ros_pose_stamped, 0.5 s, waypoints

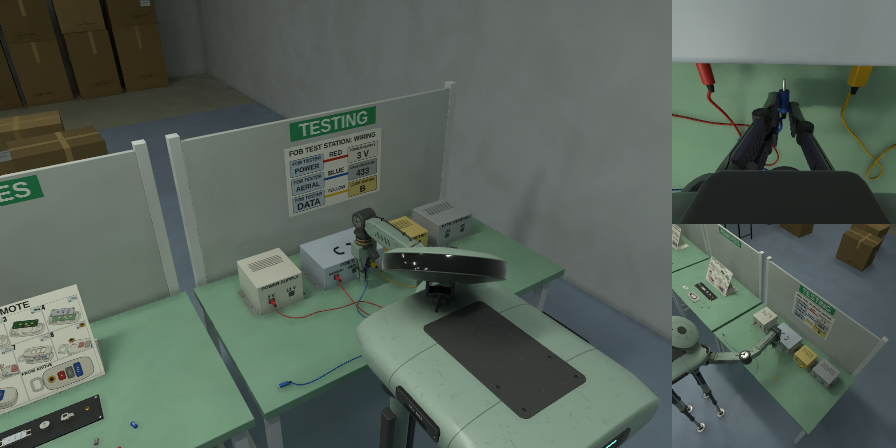R 821 -250 865, 0 0 -100, 2 -100 0, 12. Base. Camera -446 599 1966, 75 -43 -50, -51 -86 -2
pose: {position: {x: 0.8208, y: -0.2498, z: 0.8646}, orientation: {x: -1.000, y: -0.008, z: -0.001, w: 0.002}}
gripper: {position: 0.0116}
base: {forward: 0.0000, left: 0.0000, turn_left: 0.000}

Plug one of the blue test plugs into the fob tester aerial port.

pose: {position: {x: 0.8219, y: -0.2485, z: 0.8643}, orientation: {x: -1.000, y: -0.009, z: -0.003, w: 0.001}}
gripper: {position: 0.0000}
base: {forward: -0.0003, left: 0.0004, turn_left: 0.000}
